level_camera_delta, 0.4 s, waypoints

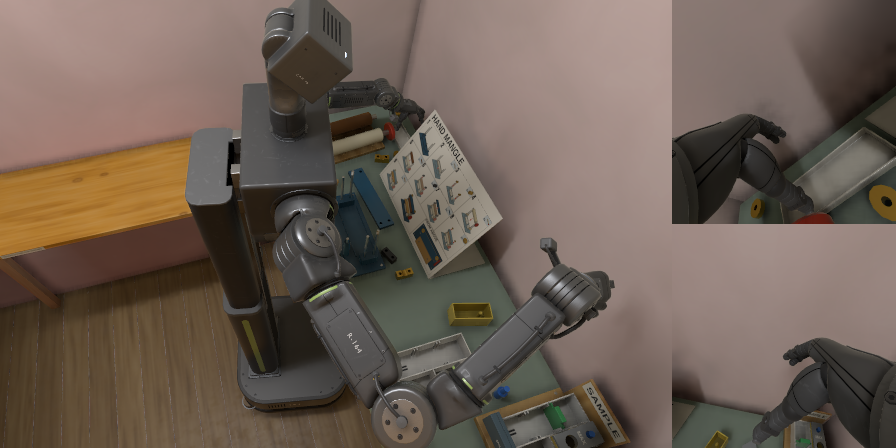R 456 730 362, 5 90 43, 100 -8 6, 81, tips 13 -11 103, 20 89 104, 5 90 105, -9 34 56, -18 32 50. L 297 1111 1160, 13 99 5, -93 14 -34, 80, tips 13 7 104, 20 -86 105, 5 -85 105, -8 -33 55, -18 -33 50. Base. Camera 2050, 3 83 55, 100 -3 0

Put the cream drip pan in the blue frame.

R501500500t500500500i500500500r500500500l501500500 L498544481495500516499t500500500i500500500m500500500r500500500l500500499 B500500500
